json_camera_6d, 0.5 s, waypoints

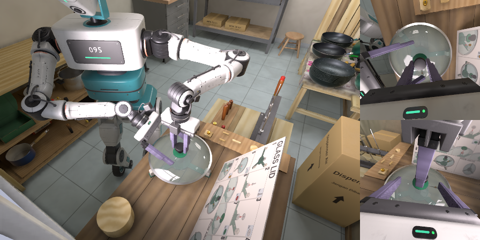R -12 115 782, 77 61 17, -37 66 -66, 128. L 1 106 764, 0 71 71, 86 36 -36, 41. Base. Camera 716, 0 -71 -71
{"right": {"position": [-0.012, 0.115, 0.782], "rotation": [0.514, -0.442, -0.735, -0.374, 0.655, -0.656], "gripper": 0.128}, "left": {"position": [0.001, 0.106, 0.764], "rotation": [0.505, -0.611, 0.610, 0.863, 0.359, -0.355], "gripper": 0.041}, "base": [0.000, 0.000, 0.000]}

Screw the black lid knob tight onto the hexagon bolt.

{"right": {"position": [-0.014, 0.123, 0.788], "rotation": [0.532, -0.425, -0.732, -0.379, 0.654, -0.655], "gripper": 0.128}, "left": {"position": [0.002, 0.107, 0.764], "rotation": [0.533, -0.598, 0.598, 0.846, 0.379, -0.375], "gripper": 0.052}, "base": [0.000, 0.000, 0.000]}
